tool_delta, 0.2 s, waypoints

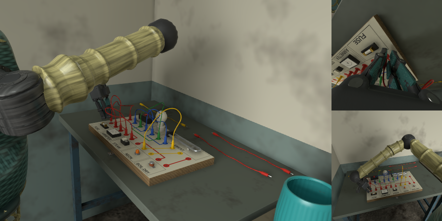R -259 492 1324, 33 94 -10, 28 0 96, 10. Base. Camera 566, 2 33 95, 100 -5 0

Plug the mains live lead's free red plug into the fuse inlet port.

R502500505500500500490 B500500500
